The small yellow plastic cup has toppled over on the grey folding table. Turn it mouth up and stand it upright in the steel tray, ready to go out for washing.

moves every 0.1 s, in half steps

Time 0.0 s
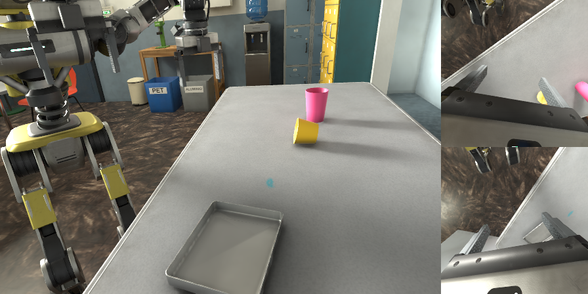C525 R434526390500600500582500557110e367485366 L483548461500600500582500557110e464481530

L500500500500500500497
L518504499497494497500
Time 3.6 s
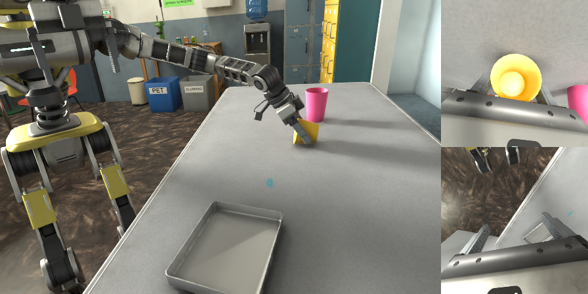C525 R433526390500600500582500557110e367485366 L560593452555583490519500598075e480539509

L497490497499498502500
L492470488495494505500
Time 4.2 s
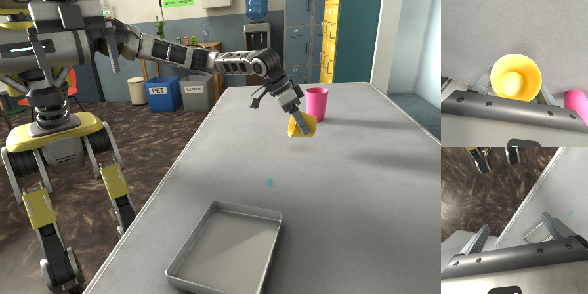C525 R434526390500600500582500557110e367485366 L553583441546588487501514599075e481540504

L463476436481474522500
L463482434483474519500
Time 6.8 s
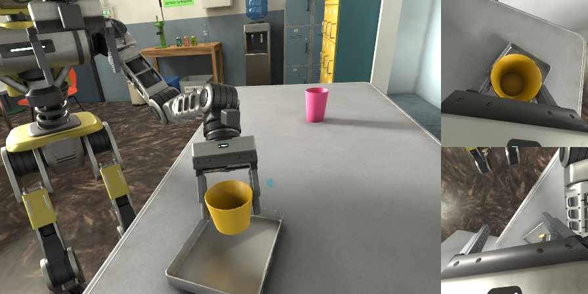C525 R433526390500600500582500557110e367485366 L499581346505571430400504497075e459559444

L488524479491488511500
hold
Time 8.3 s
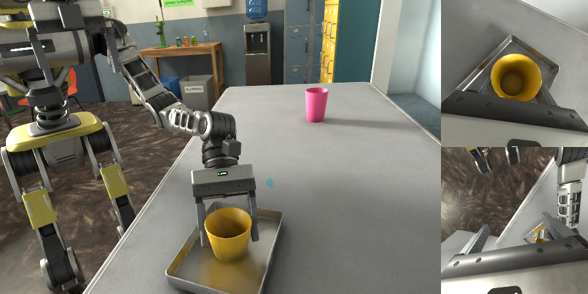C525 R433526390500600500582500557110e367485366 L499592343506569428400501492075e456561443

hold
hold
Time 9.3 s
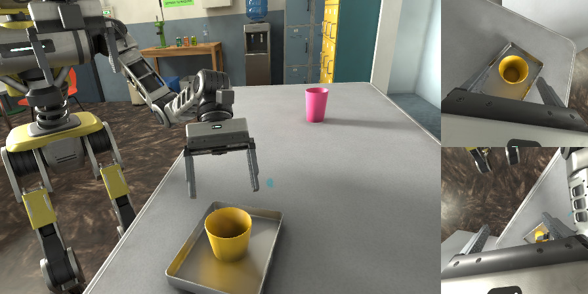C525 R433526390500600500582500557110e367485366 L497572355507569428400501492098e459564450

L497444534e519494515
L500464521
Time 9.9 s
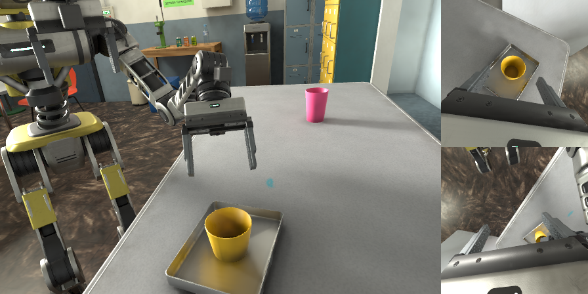C525 R434526390500600500582500557110e367485366 L497566359506569428400501492098e461563452

hold
hold
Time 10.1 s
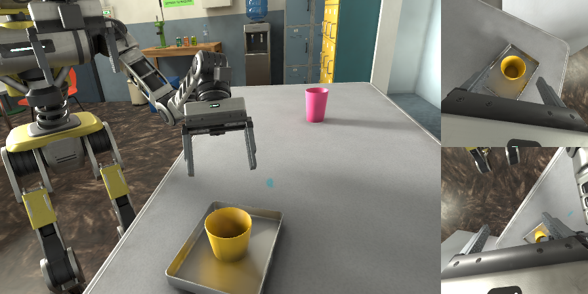C525 R434526390500600500582500557110e367485366 L497566359506569428400501492098e461563452

hold
hold
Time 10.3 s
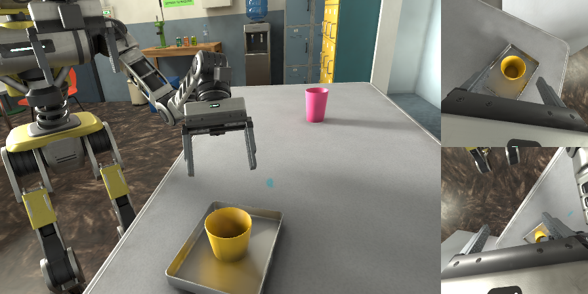C525 R434526390500600500582500557110e367485366 L497566359506569428400501492098e461563452

done
